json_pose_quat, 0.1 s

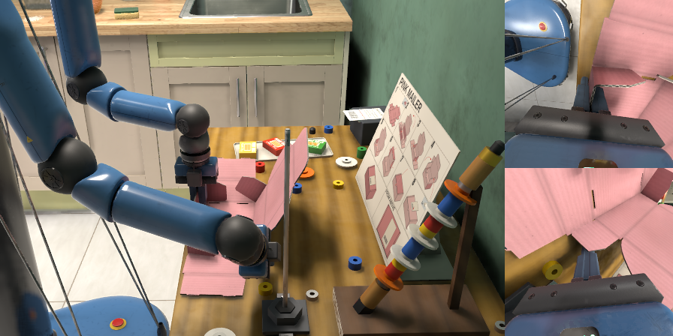R 540 -152 33, 17 68 -72, -1 73 69, 0. L 364 78 15, 0 1 -100, 100 2 0, 7. Base. Camera 600 -1089 753, -8 88 -48, 100 8 -2
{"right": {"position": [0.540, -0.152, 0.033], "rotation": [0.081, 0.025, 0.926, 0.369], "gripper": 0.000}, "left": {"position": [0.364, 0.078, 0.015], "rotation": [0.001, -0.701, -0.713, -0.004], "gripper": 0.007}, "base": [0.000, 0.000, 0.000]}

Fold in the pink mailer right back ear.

{"right": {"position": [0.537, -0.143, 0.027], "rotation": [0.078, 0.025, 0.921, 0.381]}, "left": {"position": [0.364, 0.078, 0.011], "rotation": [0.001, -0.703, -0.712, 0.001], "gripper": 0.000}}
